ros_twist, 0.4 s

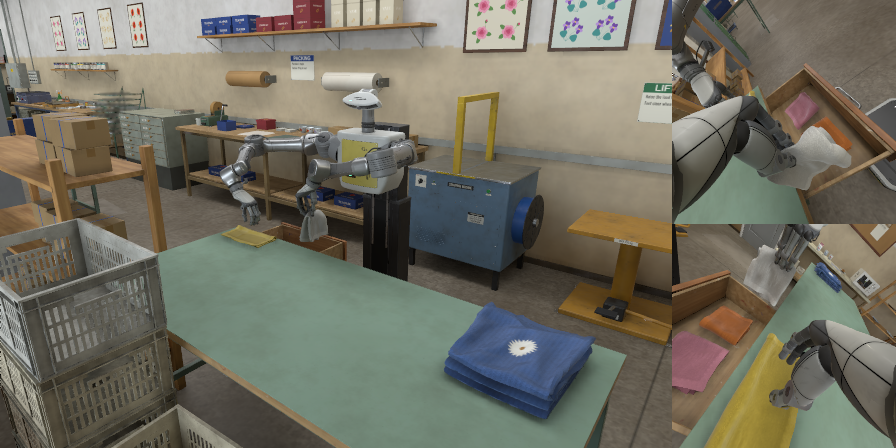R 555 -307 884, 0 1 -100, 0 100 1, 52, tips 13 17 134, 25 85 135, 6 85 135, -11 86 132. L 423 -52 938, 1 13 -99, 0 99 13, 5, tips 16 -33 135, 24 -52 135, 6 -55 136, -11 -51 132. Base. Camera 1885 1365 1600, -71 -62 -33, -65 76 -1

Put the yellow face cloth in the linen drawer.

right_twist: {linear: {x: 0.048, y: 0.000, z: -0.057}, angular: {x: 0.04, y: 0.01, z: 0.00}}
right_gripper: {position: 0.052}
right_thumb: {thumb_x: 0.000, thumb_y: 0.000, thumb_z: 0.000}
right_index: {index_x: 0.000, index_y: 0.000, index_z: 0.000}
right_middle: {middle_x: 0.000, middle_y: 0.000, middle_z: 0.000}
right_ring: {ring_x: 0.000, ring_y: 0.000, ring_z: 0.000}
left_twist: {linear: {x: -0.083, y: -0.024, z: -0.068}, angular: {x: 0.08, y: 0.01, z: -0.01}}
left_gripper: {position: 0.000}
left_thumb: {thumb_x: 0.000, thumb_y: 0.000, thumb_z: -0.002}
left_index: {index_x: 0.000, index_y: 0.000, index_z: 0.000}
left_middle: {middle_x: 0.000, middle_y: 0.000, middle_z: 0.000}
left_ring: {ring_x: 0.000, ring_y: 0.000, ring_z: 0.000}
cmd_vel: {linear: {x: 0.000, y: 0.000}, angular: {z: 0.000}}
